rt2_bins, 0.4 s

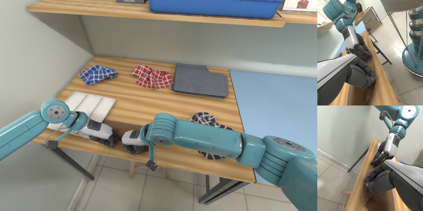R 371 133 804, -1 0 -100, 25 97 0, 0, tips 16 44 123, 22 56 125, 5 54 124. L 382 248 804, 1 0 -100, -19 98 0, 0, tips 14 -46 122, 21 -55 125, 4 -56 124. Base. Head 9 49. Camera 159 12 1324, 65 10 -75, 15 -99 0

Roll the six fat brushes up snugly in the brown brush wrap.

0 128 128 128 128 128 128 205 127 105 134 128 144 132 127 140 130 128 128 128 128 128 128 204 127 151 133 129 112 132 128 118 130 128 128 128 128 128
